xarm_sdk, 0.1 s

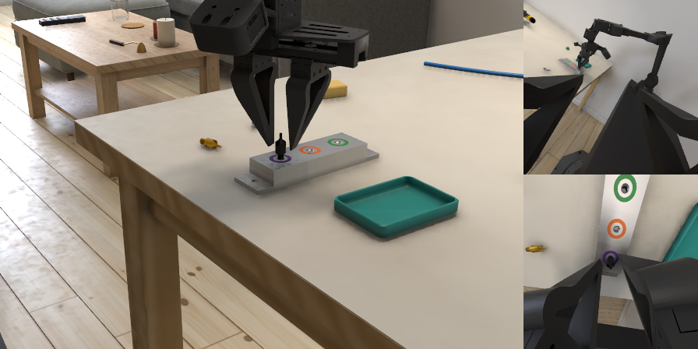R 461 -154 43, 0 -1 -100, 51 -86 1, 22. L 241 154 225, 33 -93 -12, -89 -35 29, 66. Camera 132 -674 275, 47 79 -40, 86 -51 0
right.set_servo_cartesian([461.2, -153.7, 43.0, 179.7, 0.1, 31.0])
right.set_gripper_position(279)
left.set_servo_cartesian([241.1, 154.0, 225.4, 113.3, -71.9, -2.7])
left.set_gripper_position(850)

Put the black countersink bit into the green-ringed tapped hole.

right.set_servo_cartesian([461.2, -153.7, 43.0, 179.7, 0.1, 30.6])
left.set_servo_cartesian([241.1, 154.0, 225.4, 113.1, -71.9, -2.4])
